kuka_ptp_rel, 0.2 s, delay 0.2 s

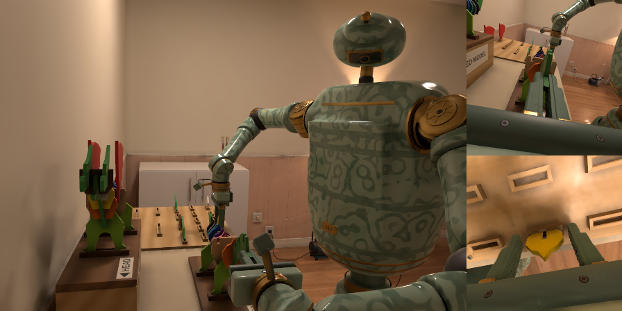R joints 56 92 -89 119 -128 64 26, 284 -449 28, 0 0 -100, -18 -98 0, 62. L joints 37 35 -35 73 -75 101 -126, 462 144 160, -17 -98 1, -98 17 0, 6. Torso joints 331. Base. Camera 745 693 428, -40 -91 -12, -92 40 4

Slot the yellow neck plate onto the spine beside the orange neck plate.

R: PTP_REL {A1 -0.16, A2 0.09, A3 -0.16, A4 0.45, A5 -0.92, A6 -0.33, A7 0.96}
R: GRIP(5.0)
L: GRIP(0.0)
